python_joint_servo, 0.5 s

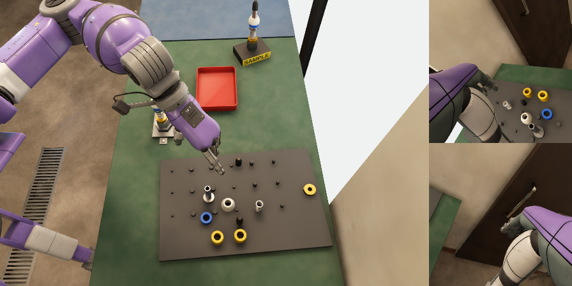R joints 135 30 -65 118 -96 110 -97, 417 -46 381, 0 0 -100, 100 0 0, 96, tips 15 -12 123, 21 106 124, 4 106 125, -13 107 122. L joints 135 84 -98 117 89 -63 14, 468 317 228, 0 0 -100, -94 35 0, 71, tips 15 12 123, 16 -105 124, 6 -43 77, -10 -40 66. Torso joints 441. Base. Camera 610 33 806, -18 48 -86, 96 29 -4
right.servo_j([2.350, 0.529, -1.141, 2.062, -1.683, 1.928, -1.685])
right.gripper.move(0.096)
right.move_thumb(0.015, -0.012, 0.123)
right.move_index(0.021, 0.106, 0.124)
right.move_middle(0.004, 0.106, 0.125)
right.move_ring(-0.013, 0.107, 0.122)
left.servo_j([2.357, 1.462, -1.717, 2.036, 1.550, -1.103, 0.243])
left.gripper.move(0.071)
left.move_thumb(0.015, 0.012, 0.123)
left.move_index(0.016, -0.105, 0.124)
left.move_middle(0.006, -0.043, 0.077)
left.move_ring(-0.010, -0.040, 0.066)
torso.move(0.441)
base.move(0.000, 0.000, 0.000)

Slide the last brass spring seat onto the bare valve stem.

left.servo_j([2.316, 1.408, -1.727, 1.944, 1.503, -1.064, 0.355])
left.gripper.move(0.045)
left.move_thumb(0.015, -0.007, 0.120)
left.move_index(0.015, -0.086, 0.119)
left.move_middle(0.006, -0.044, 0.074)
